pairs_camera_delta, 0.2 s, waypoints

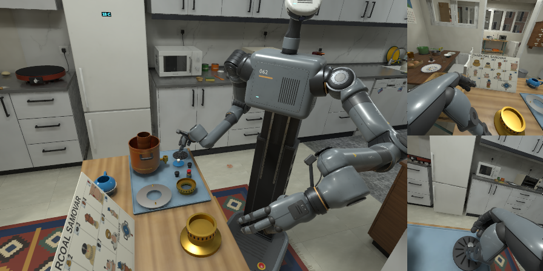R -125 62 1384, -45 73 52, 4 -56 83, 33, tips 16 22 124, 26 71 125, 6 72 125, -13 40 67. L 147 211 652, -43 43 80, 79 -25 56, 96, tips 17 13 122, 29 -106 123, 6 -107 125, -13 -41 67. Base. Camera 781, 5 -88 -47

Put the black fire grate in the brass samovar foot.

R: position x=+0 y=+0 z=+0 rotation rx=+0.1 ry=-0.1 rz=+0.0 grip=-1 thumb thumb_x=+0 thumb_y=+0 thumb_z=+0 index index_x=+0 index_y=+0 index_z=+0 middle middle_x=+0 middle_y=+0 middle_z=+0 ring ring_x=+0 ring_y=+1 ring_z=+0 | L: position x=+0 y=+0 z=+0 thumb thumb_x=+0 thumb_y=+0 thumb_z=+0 index index_x=+0 index_y=+0 index_z=+0 middle middle_x=+0 middle_y=+0 middle_z=+0 ring ring_x=+0 ring_y=+0 ring_z=+1 | base forward=+0 left=+0 turn_left=+0.0
